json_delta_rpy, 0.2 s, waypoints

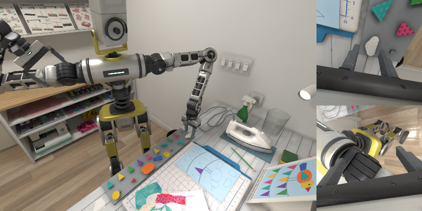R 127 -242 1264, -8 55 -83, 48 -71 -52, 110. L 198 385 815, 0 0 -100, -89 -45 0, 42. Base. Camera 832 -6 1489, -81 24 -54, 29 96 -2

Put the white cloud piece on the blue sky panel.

{"right": {"position": {"x": 0.1, "y": 0.0, "z": 0.2}}, "left": {"position": {"x": -3.4, "y": 1.4, "z": -2.1}, "rotation": {"roll": -0.4, "pitch": -0.1, "yaw": -0.4}}, "base": {"forward": 0.0, "left": 0.1, "turn_left": 0.0}}
